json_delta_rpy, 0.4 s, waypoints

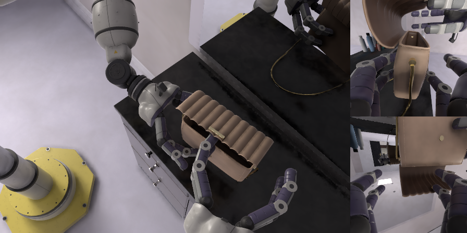R 1005 -27 342, 32 95 -6, -95 32 -1, 169, tips 29 -98 235, 29 97 235, -29 98 235, -29 -97 235. L 902 85 207, 88 -46 -14, -46 -89 0, 133, tips 29 121 227, 29 -37 232, -29 -47 232, -29 46 235. Camera 863 -272 1018, -7 45 -89, 99 16 0

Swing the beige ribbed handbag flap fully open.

{"right": {"position": {"x": 12.9, "y": 20.3, "z": 18.0}, "rotation": {"roll": -0.2, "pitch": -0.3, "yaw": -0.4}, "thumb": {"thumb_x": 0.0, "thumb_y": -0.6, "thumb_z": 0.1}, "index": {"index_x": 0.0, "index_y": 0.4, "index_z": -0.1}, "middle": {"middle_x": 0.0, "middle_y": -0.2, "middle_z": 0.0}, "ring": {"ring_x": 0.0, "ring_y": 0.1, "ring_z": -0.1}}, "left": {"position": {"x": -1.0, "y": -0.6, "z": 1.4}, "rotation": {"roll": -0.1, "pitch": -0.1, "yaw": 0.7}, "grip": 0.59, "index": {"index_x": 0.0, "index_y": 21.5, "index_z": -7.3}, "middle": {"middle_x": 0.0, "middle_y": 29.4, "middle_z": -7.7}, "ring": {"ring_x": 0.0, "ring_y": -47.0, "ring_z": -16.4}}}
